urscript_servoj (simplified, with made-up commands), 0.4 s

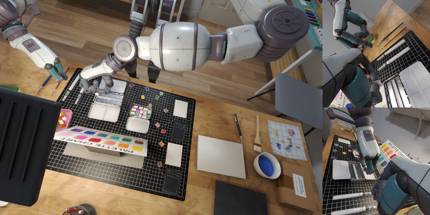R joints 50 54 -26 116 83 -60 -23, 624 -198 105, 2 22 -98, 53 83 20, 0, tips 29 55 100, 26 58 153, 8 54 93. L joints 111 36 -108 117 37 -40 25, 637 -65 66, 35 3 -94, -26 96 -6, 0, tips 25 -43 133, 28 -71 136, 9 -56 78. Torso joints 422. Base. Camera 948 177 654, -49 5 -87, -21 96 17
right: servoj([0.8735, 0.9478, -0.4611, 2.0210, 1.4407, -1.0457, -0.3948])
right: rq_move(255)
right: set_thumb([0.029, 0.055, 0.100])
right: set_index([0.026, 0.058, 0.153])
right: set_middle([0.008, 0.054, 0.093])
left: servoj([1.9371, 0.6208, -1.8794, 2.0477, 0.6486, -0.6945, 0.4439])
left: rq_move(255)
left: set_thumb([0.025, -0.043, 0.133])
left: set_index([0.028, -0.071, 0.136])
left: set_middle([0.009, -0.056, 0.078])
set_torso([0.422])
set_base([0.000, 0.000, 0.0000])

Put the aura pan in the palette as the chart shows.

right: servoj([0.8349, 0.9584, -0.4583, 2.0584, 1.3694, -0.9830, -0.4378])
right: set_middle([0.008, 0.054, 0.094])
left: servoj([1.9176, 0.5985, -1.9128, 2.0051, 0.5905, -0.6118, 0.3812])
left: rq_move(254)
left: set_thumb([0.025, -0.047, 0.131])
left: set_index([0.028, -0.068, 0.134])
set_torso([0.423])
set_base([0.000, 0.000, -0.0001])
